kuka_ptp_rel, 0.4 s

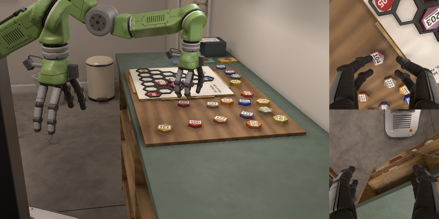R joints 7 -39 76 80 110 159 13, 392 -238 147, 0 0 -100, 0 100 0, 126, tips 18 -74 147, 18 74 147, -18 74 147, -18 -74 147. L joints 5 20 28 53 135 126 28, 592 243 62, -1 1 -100, 22 98 1, 52, tips 18 34 147, 18 -34 147, -18 -34 147, -18 34 147. Torso joints 792. Base. Camera 902 -1003 554, -28 87 -40, 95 31 2

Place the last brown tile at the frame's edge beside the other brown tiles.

R: PTP_REL {A1 0.04, A2 -0.05, A3 0.01, A4 0.06, A5 0.02, A6 -0.01, A7 -0.03}
L: PTP_REL {A1 -2.34, A2 0.78, A3 -1.91, A4 -0.63, A5 2.09, A6 -3.30, A7 -0.36}
L: GRIP(52.0)
